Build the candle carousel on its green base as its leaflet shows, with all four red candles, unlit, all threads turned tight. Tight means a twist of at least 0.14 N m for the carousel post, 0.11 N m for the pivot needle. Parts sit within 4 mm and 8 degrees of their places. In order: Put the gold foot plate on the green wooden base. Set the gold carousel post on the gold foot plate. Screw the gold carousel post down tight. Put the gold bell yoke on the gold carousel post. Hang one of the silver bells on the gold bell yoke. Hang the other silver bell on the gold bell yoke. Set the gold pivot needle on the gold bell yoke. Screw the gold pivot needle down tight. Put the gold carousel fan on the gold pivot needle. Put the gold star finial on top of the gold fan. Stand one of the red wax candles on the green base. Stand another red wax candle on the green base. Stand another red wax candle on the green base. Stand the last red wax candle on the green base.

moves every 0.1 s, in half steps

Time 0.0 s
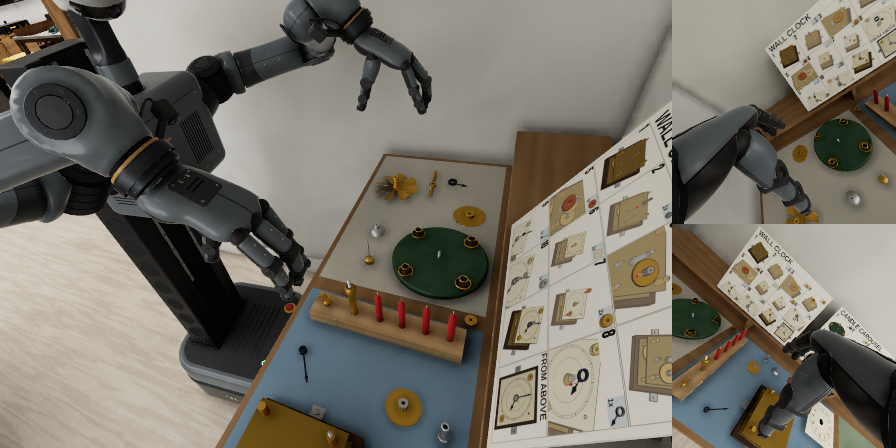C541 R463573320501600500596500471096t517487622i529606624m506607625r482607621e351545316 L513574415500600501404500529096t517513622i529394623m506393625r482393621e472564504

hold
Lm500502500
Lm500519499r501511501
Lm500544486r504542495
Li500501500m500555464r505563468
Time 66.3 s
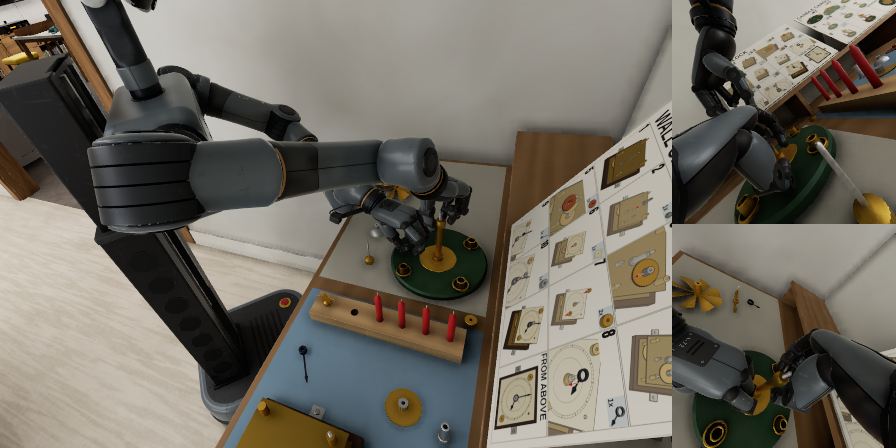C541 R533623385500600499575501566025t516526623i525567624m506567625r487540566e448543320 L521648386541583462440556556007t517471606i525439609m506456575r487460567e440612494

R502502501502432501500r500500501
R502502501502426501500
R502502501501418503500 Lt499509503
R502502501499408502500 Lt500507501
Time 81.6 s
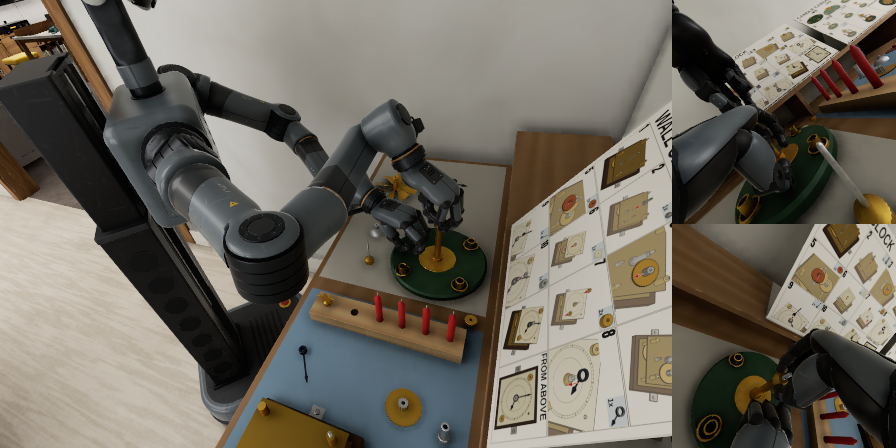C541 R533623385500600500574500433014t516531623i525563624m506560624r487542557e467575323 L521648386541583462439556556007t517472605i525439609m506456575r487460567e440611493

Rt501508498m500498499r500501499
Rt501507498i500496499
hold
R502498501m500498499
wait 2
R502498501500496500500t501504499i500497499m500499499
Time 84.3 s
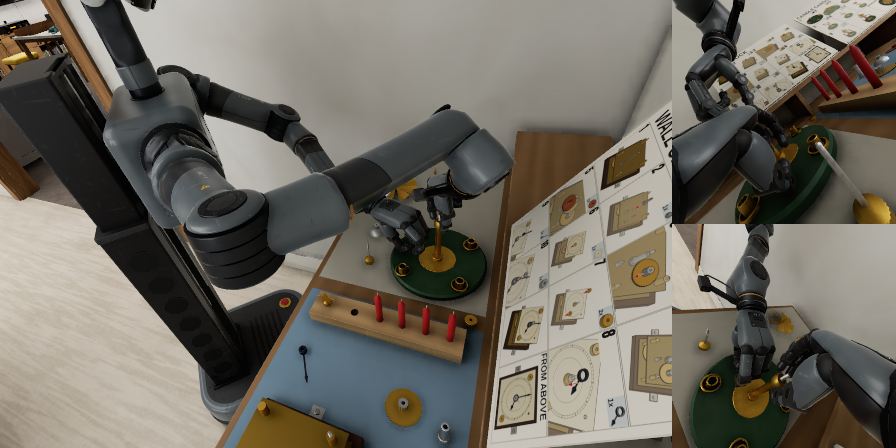C541 R534622385501600501481499598024t516527623i525567625m506567625r487540567e464566321 L521648386541583462439556556007t517472605i525439609m506456575r487460567e440611494

R503504499496392503500
R502504501496392503500
R502504501497412501500
R503502499497454501500
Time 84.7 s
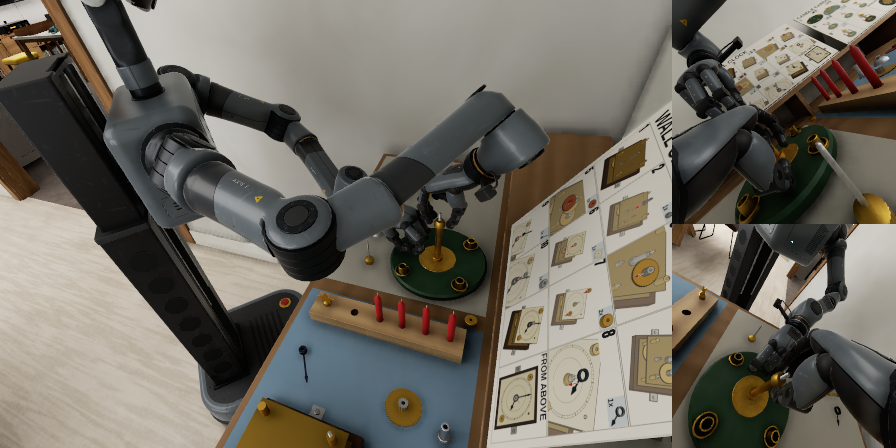C541 R534623386501600502418500558024t516527623i525567625m506567625r487540567e478579334 L521648386541583462439556556007t517472605i525439609m506456575r487460567e440611494

hold
hold
R501502498
Rt501504501i500495500m500495500
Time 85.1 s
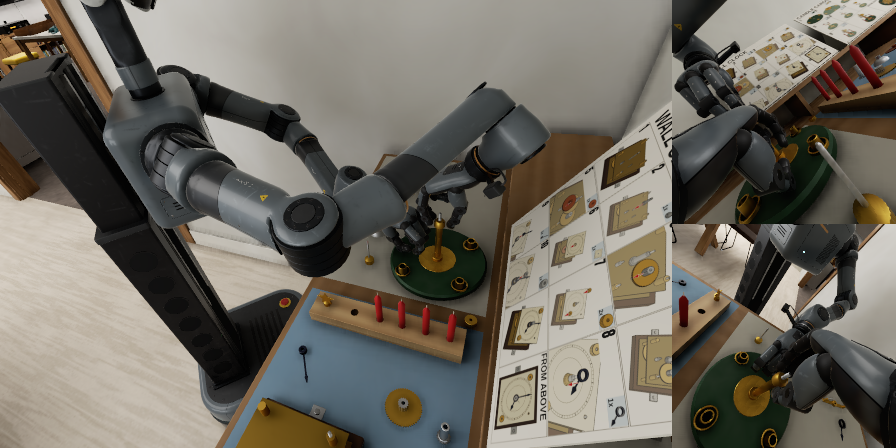C541 R534623385500600500415500553024t516527623i525567625m506567625r487540567e479579335 L521648386541583462439556556007t517472605i525439609m506456575r487460567e440611494

R502502501499504502500
R503502499499508502500t501504500i499495500m500495500
R503502499500508500500t500501500i500499500m500495500 L504510502
R503502499500506500500m500495500
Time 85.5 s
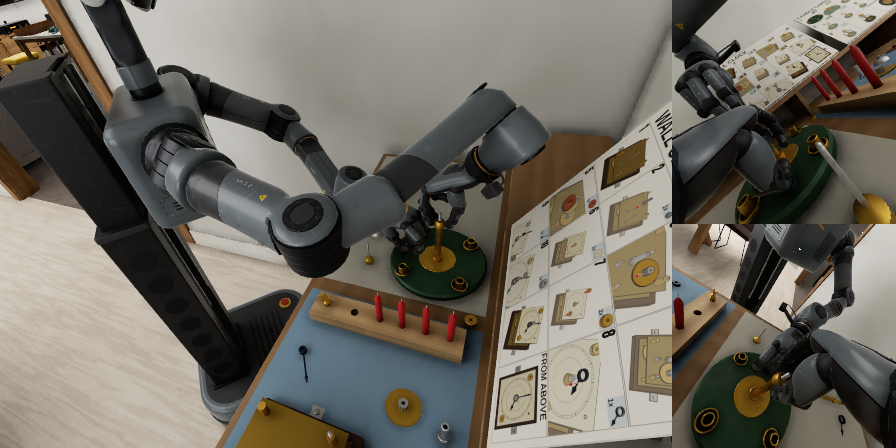C541 R534623385500600500418500557017t517529624i525564625m506561625r487540567e479579335 L521648386541583462439556556007t517472605i525439609m506456575r487460567e440611494

R501502498500506500500m500495500
R501502498500506500500t501505499i500496499m500499499
Rt501510497i499494498m500498498r500500498
R503502499t502514496i499492498m500496497r500500497
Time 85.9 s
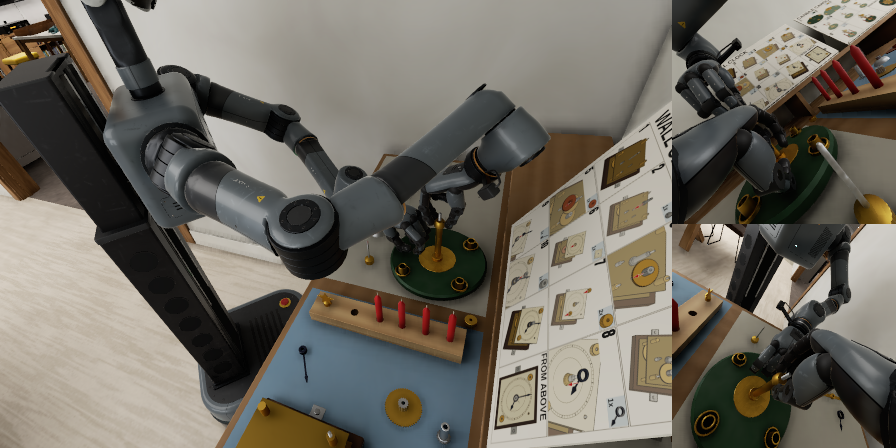C541 R533623385500600500420500560015t516530624i525563625m506560625r487540566e478579334 L521648386541583462440556556008t517472606i525439609m506456575r487460567e440611494

Rt501509497i500494498m500497498
Rt501508498r500500497
R502502501500514500500r500500497
R501502498500554500500r500500497e468474462
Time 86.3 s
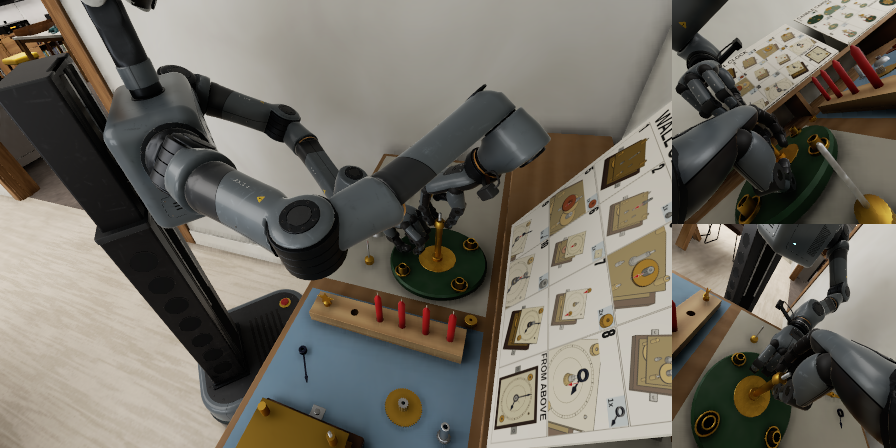C541 R534623385500600500423500563014t516531623i525563625m506560624r487540562e478579333 L521648386541583462439556556008t517472606i525439609m506456575r487460567e440611494

R501500498500590500500
R501500498500604500500t502510498m500496499r500500497
R501500498500606500500t503511497i499493498 Lt499506501
R500500500501606498500t503512497m500495498r500501497
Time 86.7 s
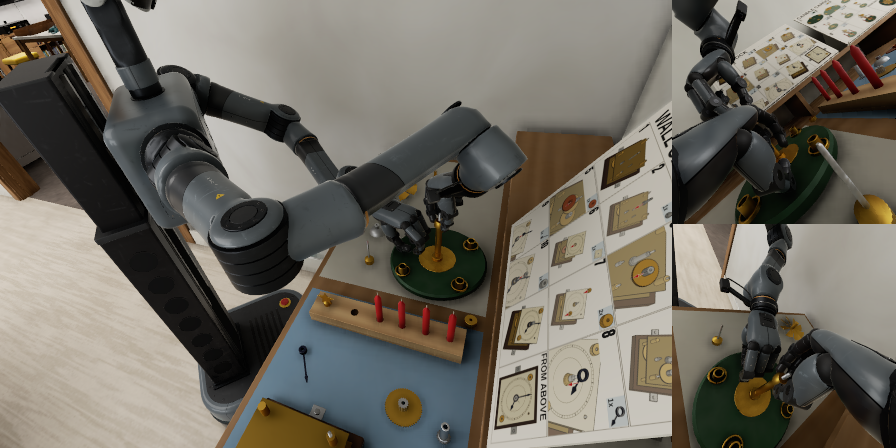C541 R534623385500600499485501599014t516531623i525563625m506560624r487540559e464567321 L521648386541583462440556556008t517472606i525439609m506456575r487460567e440611494

R500500500501604498500 Lt499507502
R500500500500590500500r500501499
R501502498500580500500r500501499
R501500498501574498500 Lt500505501
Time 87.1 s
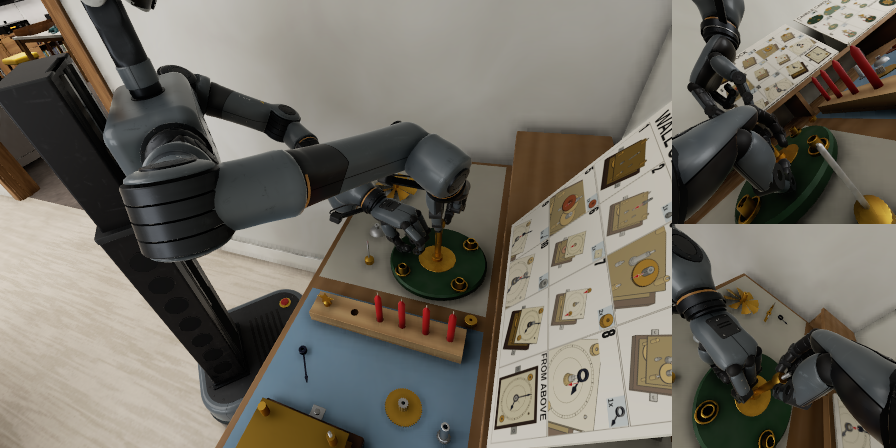C541 R534623385499600499553501585014t516531623i525563625m506559624r487542557e451548319 L521647386541583462440556556008t517472606i525439609m506456575r487460567e440611493

R500500500501568498500
R500500500501564498500e482464513 Lt499507502
R499500502498562499500 Lt499505501
R499502502498566499500 Lt499506501
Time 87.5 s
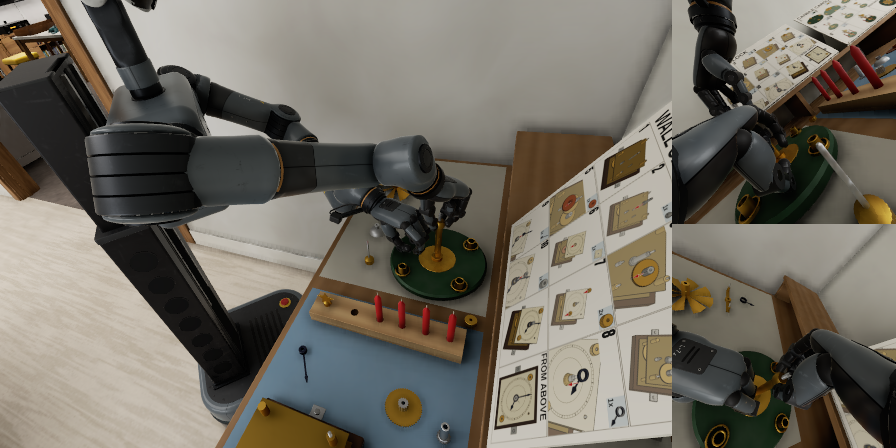C541 R533623385499600500587501550013t516531623i525563625m506560624r487542556e447540321 L521648386541583462439556556008t517472606i525439609m506456575r487460567e440611494

R501502503501574498500e510524490 Lt499505500
R501500503501580498500
R501500503499588497500
R502500501498596499500e565622490 Lt500505502
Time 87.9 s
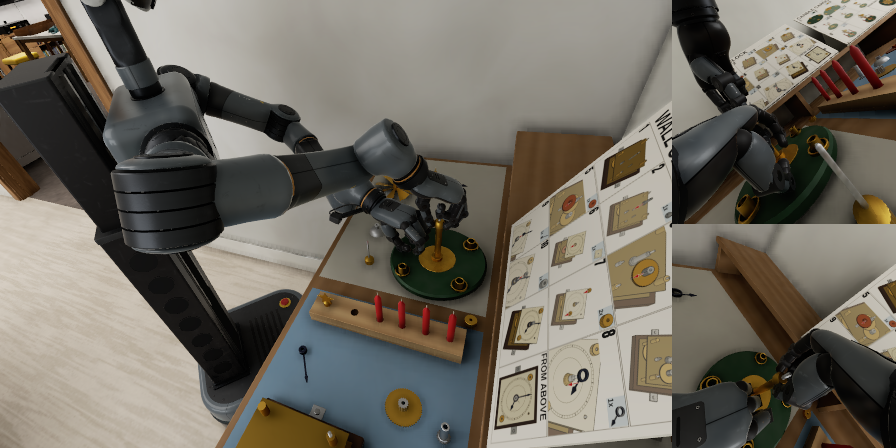C541 R533623385500600500600500492013t516531623i525563625m506560624r487542556e452551318 L521648386541583462439556556008t516472605i525439609m506456575r487460567e440611493

R504500502498602499500e581636510
R504500502498598499500
R501500503497562501500 Lt500505501
R501500503497522501500
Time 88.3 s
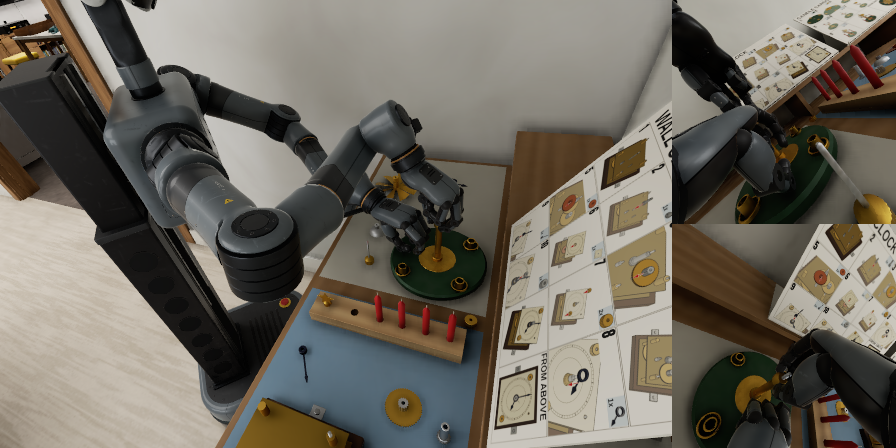C541 R533623385500600501575500434013t516531624i525563625m506559624r487542556e467573322 L521648386541583462439556556008t517472606i525439609m506456575r487460567e440611494

hold
Lt499508502
Rt502509498i499494499m500496499r500501500 Lt499506501
R502500501500496500500t501504499i500498499m500499499 Lt500505501
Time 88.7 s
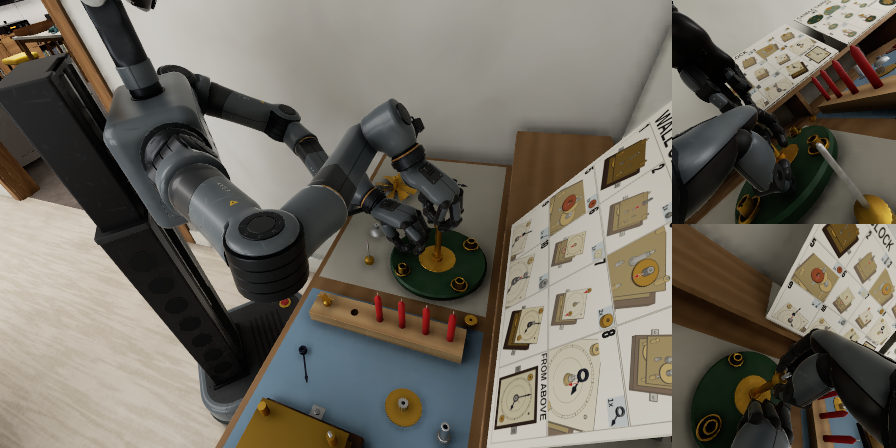C541 R533623385500600500574500433014t516531624i525563625m506560624r486542556e467574323 L521647386541583462439556556008t516473606i525439609m506456575r487460567e440611494

R502500501500494500500t500499500i500501500m500501500r500499500
R502500501500494500500t500499500r500499500
R504500502500492500500t500498500i500501500m500502500
R503500499500460500500t500498500i500502500m500502500
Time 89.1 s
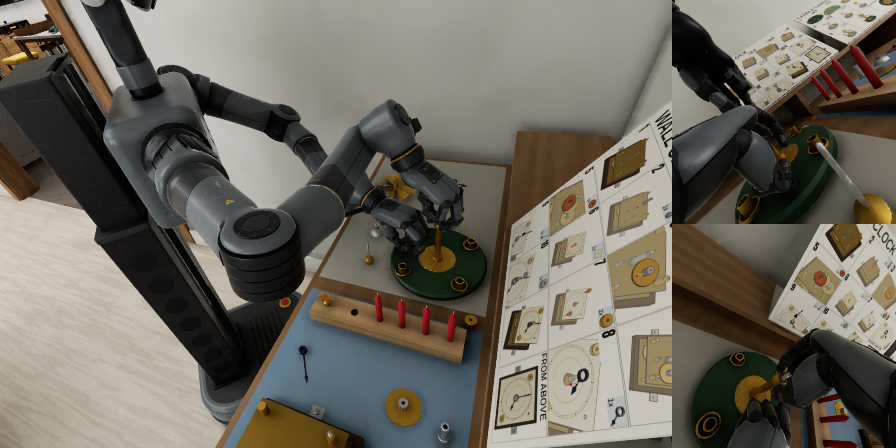C541 R533623385500600500577500437017t516529624i525565625m506562624r487542556e466573322 L521648386541583462439556556008t517472606i525439609m506456575r487460567e440611494

R503502499499418502500t500496500i500504500m500504500
R501502498499398502500i500502500 Lt499506501
R500500500502396501500m500503500r500500502 Lt499505500
R499500502502406501500m500502500r500499505 Lt499505501
